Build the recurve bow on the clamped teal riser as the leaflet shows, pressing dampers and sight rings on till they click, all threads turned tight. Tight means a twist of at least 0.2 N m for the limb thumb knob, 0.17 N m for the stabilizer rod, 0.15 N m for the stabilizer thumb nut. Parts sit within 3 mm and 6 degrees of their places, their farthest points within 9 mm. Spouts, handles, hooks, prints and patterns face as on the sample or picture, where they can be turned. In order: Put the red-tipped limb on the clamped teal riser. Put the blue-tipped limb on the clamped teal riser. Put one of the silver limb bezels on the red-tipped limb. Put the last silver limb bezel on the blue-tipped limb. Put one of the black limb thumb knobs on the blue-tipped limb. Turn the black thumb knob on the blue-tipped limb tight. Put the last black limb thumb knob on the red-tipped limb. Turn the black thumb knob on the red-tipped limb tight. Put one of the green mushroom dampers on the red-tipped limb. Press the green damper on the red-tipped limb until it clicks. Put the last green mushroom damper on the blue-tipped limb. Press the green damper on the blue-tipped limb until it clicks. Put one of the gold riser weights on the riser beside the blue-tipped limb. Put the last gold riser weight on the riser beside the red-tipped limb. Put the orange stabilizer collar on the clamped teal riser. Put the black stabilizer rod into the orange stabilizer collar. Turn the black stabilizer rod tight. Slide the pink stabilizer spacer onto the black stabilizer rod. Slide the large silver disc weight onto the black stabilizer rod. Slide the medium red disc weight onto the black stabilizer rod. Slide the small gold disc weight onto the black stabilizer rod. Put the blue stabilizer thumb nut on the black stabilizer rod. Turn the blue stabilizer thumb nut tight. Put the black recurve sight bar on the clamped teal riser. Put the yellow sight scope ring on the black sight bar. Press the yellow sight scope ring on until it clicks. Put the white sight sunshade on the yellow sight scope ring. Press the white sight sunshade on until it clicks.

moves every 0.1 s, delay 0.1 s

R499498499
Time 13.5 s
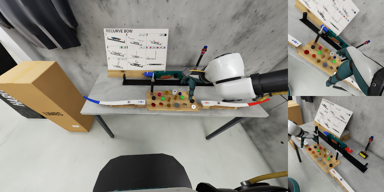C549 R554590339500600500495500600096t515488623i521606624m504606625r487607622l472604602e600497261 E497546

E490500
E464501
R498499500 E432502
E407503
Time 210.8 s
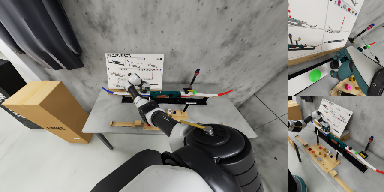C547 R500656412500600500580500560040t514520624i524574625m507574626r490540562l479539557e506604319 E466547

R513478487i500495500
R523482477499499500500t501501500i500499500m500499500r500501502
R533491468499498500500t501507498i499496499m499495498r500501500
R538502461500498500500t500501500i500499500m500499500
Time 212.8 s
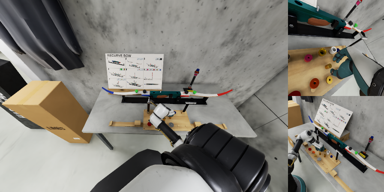C547 R542670354500600500574500568029t515525625i524569625m506569625r490540566l478539559e563630267 E466547

hold
R498499501
hold
R498499501
hold
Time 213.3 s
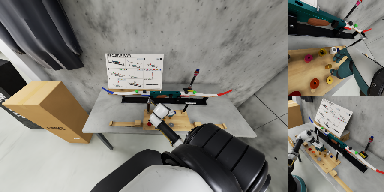C547 R542670355500600500574500568029t515525625i524569625m506569625r490540566l478539559e563630267 E466547

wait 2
R499502500
R499506500
R499512500
R499517500
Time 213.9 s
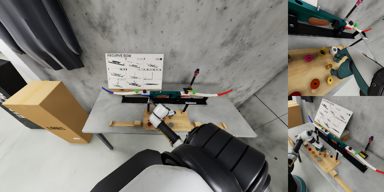C547 R542671355500600500574500568029t515525625i524569625m506569625r490540566l478539559e562630267 E466547

R499518500
R499516500
R499511500
R499508500
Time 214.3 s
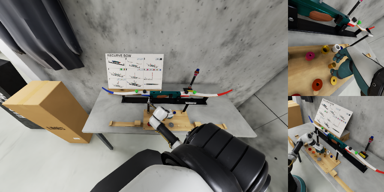C547 R542679355500600500574500568029t515525625i524569625m506569625r490540566l478539559e560631266 E466547

R499504500
hold
hold
Rt500506500i500494500m500494500
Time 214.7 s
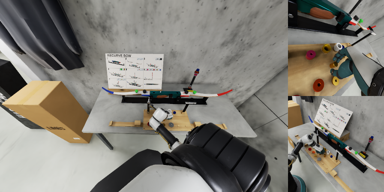C547 R542681355500600500574500568029t515525625i524569625m506569625r490540566l478539559e559631265 E466547

Ri500489500m500490500
Rt500506500i500495500m500495500
Rt500505500i500495500m500495500
Rt500502500i500498500m500499500
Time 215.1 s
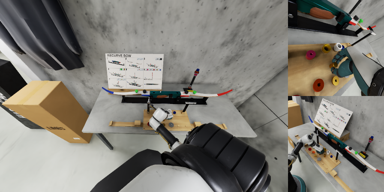C547 R542681355500600500574500568016t515530625i524561626m506562625r490540566l478539559e559631265 E466547

Rt500506498i499495499m500496499r500500499l501500499
Rt501513496i499493498m499494497r500500497l501500497
Rt501516494i498492497m499492496
R499498500r500500497l500500497
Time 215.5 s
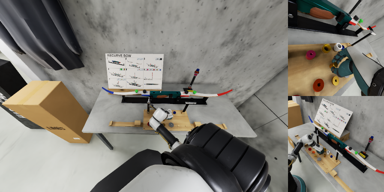C547 R542681355500600500574500568013t515532624i524559626m506560625r490540564l479540557e559631265 E466547

R499494500t501516495i498491497m500492497r500500497
R498487501l500501498
R497478505500499500500r500500497l501501498
R494471512
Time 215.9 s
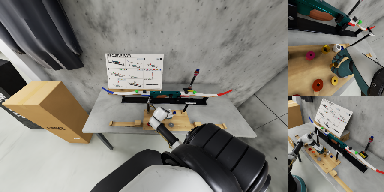C547 R542678355500600500574500568012t515533624i524559626m506560625r490540560l479540554e560631266 E466547

R490467524500498500500r500501497l500501498
R486467535500496500500
R484469541500495499500
R483470543500495499500r500501499l500501499
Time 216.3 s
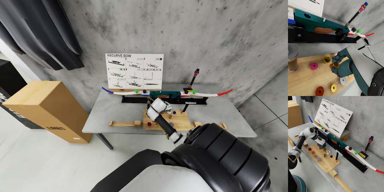C547 R538666366500600500571500571012t515533624i524559626m506560625r490541557l479541552e558630275 E466547

R482471543500496500500
R483472543501496500500
R483474544501495500500r499501499
R483476545501495499500
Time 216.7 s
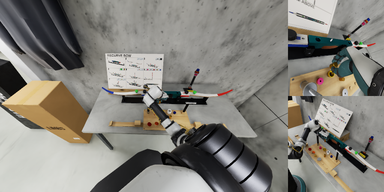C547 R531655384500600500566499575012t515533624i524559626m506560625r490542557l478542551e548628292 E466547

R482479546501495499500
R483483546501495500500
R485489542501496500500
R488495534501497500500
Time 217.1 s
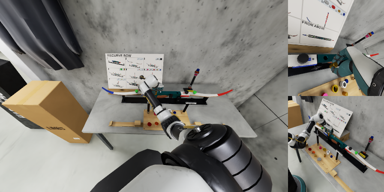C547 R524648403501600501561499580012t515533624i524559626m506560625r490542556l478542551e536621307 E466547

R493502520
R497506508501499500500
R499504501
R500500499
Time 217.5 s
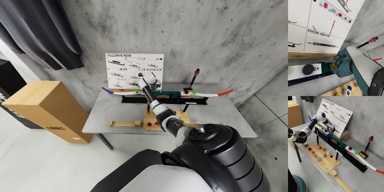C547 R522649411501600501559499581012t515533624i524559626m506560625r490542556l478542551e529616314 E466547

hold
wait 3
R500497497
hold
hold
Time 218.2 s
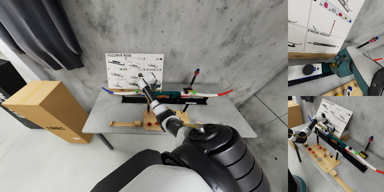C547 R522650411501600501559498581012t515533624i524559626m506560625r490542556l478542551e529616313 E466547

hold
R501501499501500500500
R501504499501500501500t500515495m500491496
R500506499
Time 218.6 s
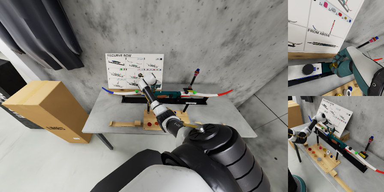C547 R522651411501600502559498581012t515533624i524559626m506560625r490542556l478542551e530616313 E466547

R499505499
R499504498
R500504498
hold
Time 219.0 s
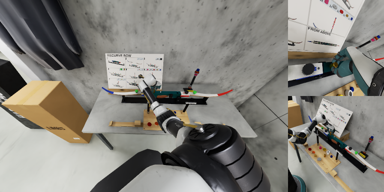C547 R522653411500600502559498581012t515532624i524559625m506560625r490542556l478542551e530617313 E466547

hold
hold
hold
hold
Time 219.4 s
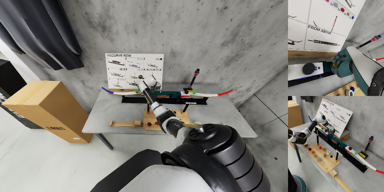C547 R522654411500600502559498581012t515532624i524559625m506560625r490542556l478542551e530617312 E466547

R499500498t502518494i498490496m499490495
R499503498t501517495i499491497m499491496
Rt500506499i500497499m500497499
R500500498t500499500i500501500m501501500
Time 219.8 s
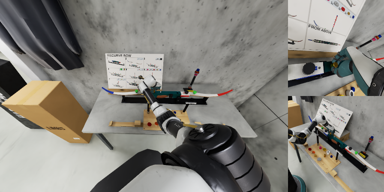C547 R522655411500600502559498581012t515533624i524558625m506560625r490542556l478542551e530617312 E466547

Rt500497500i499504500m501503500
Rt500495500i500505500m500505500
R500498499t500495500i499507500m500506500r500500503l500498503
Rt500497500i500505500m500504500r500499504l500499503
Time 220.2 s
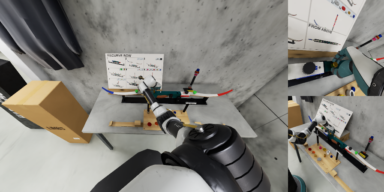C547 R522655411500600502559498581021t514528625i524563626m507565625r490542556l478542551e530617312 E466547

Rt501500500i500502500m500501500r500498507l500499504
R500497499l500500503
R500493499r500501503l501498504
R501488497t500498500i500502500m500502500r500500502
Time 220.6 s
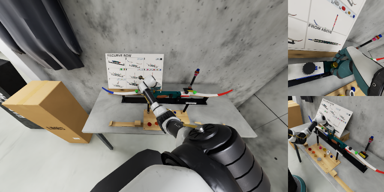C547 R522655411500600502559498581025t515527625i524567626m507567625r490540563l478541556e530617312 E466547

R506483492501501500500r500500502l501499503
R514482485500503500500
R524489475500505500500t500499500
R531498466500506500500
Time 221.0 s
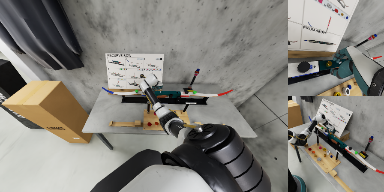C547 R528649406500600503562498579029t515525625i524569626m507569625r490541566l479539560e537619309 E466547

R532507459499507500500
R529510456499507500500
R526512456499507500500
R525514455499507500500
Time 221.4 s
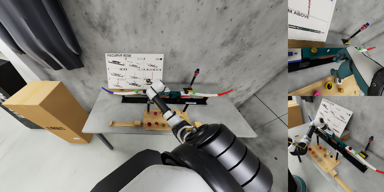C547 R538653391500600502568498573029t515525625i524569626m507569625r490541566l479539560e550623301 E466547

R524515455499507500500
R523516455499507500500
R523516456499507500500
R522516458499507500500
